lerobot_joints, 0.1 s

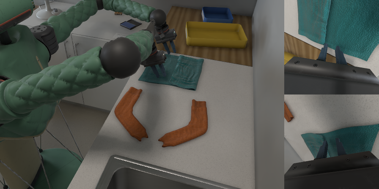R joints 119 2 -112 104 -91 73 22, 676 225 42, 43 -9 -90, -88 17 -44, 27. L joints 94 77 -87 118 80 -73 -59, 723 452 44, 43 -8 -90, -88 18 -43, 26. Torso joints 538. Base. Camera 685 -831 840, -7 74 -66, 99 11 2
{"right_j1.pos": 119.0, "right_j2.pos": 1.7, "right_j3.pos": -111.5, "right_j4.pos": 103.9, "right_j5.pos": -91.1, "right_j6.pos": 73.0, "right_j7.pos": 21.8, "right_grip.pos": 25, "left_j1.pos": 93.9, "left_j2.pos": 77.2, "left_j3.pos": -87.2, "left_j4.pos": 118.0, "left_j5.pos": 80.3, "left_j6.pos": -73.0, "left_j7.pos": -58.9, "left_grip.pos": 23, "t1.pos": 537.6, "forward.pos": 0.0, "left.pos": 0.0, "turn_left.pos": 0.0}

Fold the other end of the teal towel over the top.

{"right_j1.pos": 118.1, "right_j2.pos": 3.0, "right_j3.pos": -108.0, "right_j4.pos": 104.1, "right_j5.pos": -83.0, "right_j6.pos": 74.1, "right_j7.pos": 19.3, "right_grip.pos": 29, "left_j1.pos": 96.1, "left_j2.pos": 77.3, "left_j3.pos": -86.7, "left_j4.pos": 118.2, "left_j5.pos": 86.6, "left_j6.pos": -82.1, "left_j7.pos": -60.5, "left_grip.pos": 29, "t1.pos": 536.8, "forward.pos": -0.1, "left.pos": 0.0, "turn_left.pos": 0.0}
